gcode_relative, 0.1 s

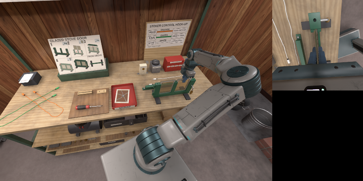R 359 -496 170, -1 0 -100, -95 32 1, 5. Base. Head -28 50. Camera -8 113 777, 57 -30 -77, -47 -88 0

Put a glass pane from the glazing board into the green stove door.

G91 G1 X-0.1 Y-0.1 Z-1.0 A0.0 B0.0 C0.0 S29.8
